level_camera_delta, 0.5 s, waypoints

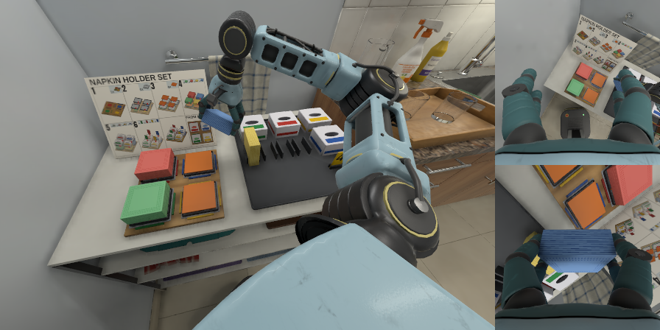R -83 288 433, -29 95 10, -89 -31 34, 91, tips 18 -54 133, 19 53 133, -19 52 133, -19 -53 133. L -283 -108 195, -37 77 52, 77 -6 63, 112, tips 19 66 131, 19 -66 131, -19 -66 131, -19 66 131. Base. Head -41 49. Camera 502, 0 75 66, 100 0 0

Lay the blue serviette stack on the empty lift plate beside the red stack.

R414570467550458468486t500511502i500478502m500479501r500523502 L500500500500500500500 B500500500
